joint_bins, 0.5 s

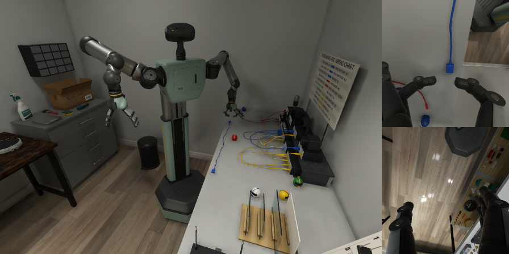R joints 32 129 -26 136 -72 30 56, 269 -469 346, 0 0 -100, 42 91 0, 126, tips 0 -75 145, 23 74 147, 0 74 147, -23 74 147. L joints 71 133 -125 138 -47 -31 122, 50 486 67, -6 12 -99, -77 -64 -4, 32, tips 0 26 129, 23 -103 129, 0 -24 130, -23 -102 129. Torso joints 797. Base. Camera 1191 -570 764, -77 43 -46, 49 87 -2

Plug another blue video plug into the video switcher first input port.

128 127 126 128 129 126 128 255 128 128 128 128 128 128 128 128 128 128 128 128 134 114 97 114 159 118 116 64 128 128 128 128 128 128 128 128 128 128 128 128 131 128 128 128
